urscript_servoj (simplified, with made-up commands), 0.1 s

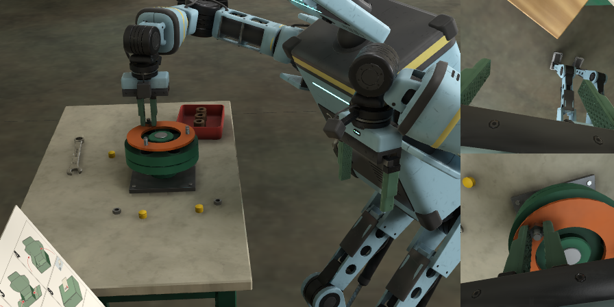R joints 138 56 -100 102 101 -93 161, 507 -310 132, 0 0 -100, -91 42 0, 16. L joints 153 78 -89 118 -66 116 -134, 362 393 250, 0 0 -100, 0 -100 0, 110. Torso joints 376. Base. Camera 993 1224 817, -38 -82 -44, -90 43 -2
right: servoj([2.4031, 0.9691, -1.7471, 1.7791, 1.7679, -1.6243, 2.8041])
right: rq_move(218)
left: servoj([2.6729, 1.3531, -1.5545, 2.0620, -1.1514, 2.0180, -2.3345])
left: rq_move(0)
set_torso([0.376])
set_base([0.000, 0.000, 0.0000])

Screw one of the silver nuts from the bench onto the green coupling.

right: servoj([2.4034, 0.9690, -1.7480, 1.7773, 1.7667, -1.6260, 2.8318])
right: rq_move(237)
